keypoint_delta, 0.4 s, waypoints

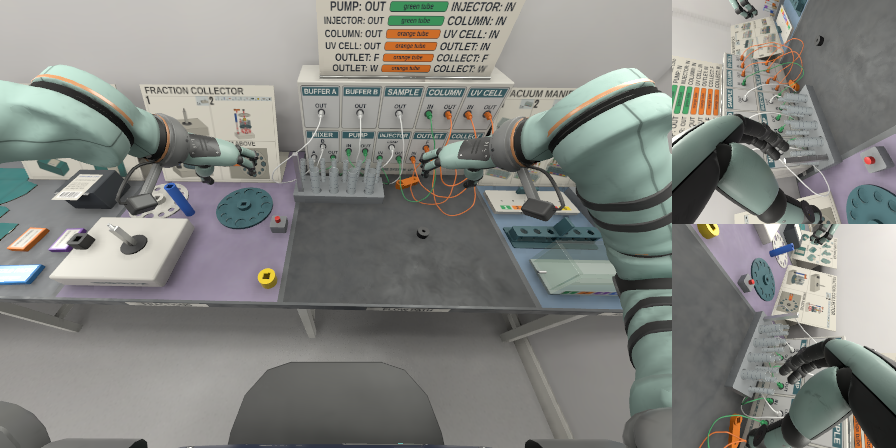R 204 269 322, 23 87 44, -89 0 46, 60, tips 12 3 105, 18 76 105, 3 76 105. L -196 269 331, -22 86 45, -90 0 -43, 61, tips 12 -2 105, 18 -75 105, 3 -76 105. Base. Head 0 46. Camera 1392, 0 78 62, 100 0 0

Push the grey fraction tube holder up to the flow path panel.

done
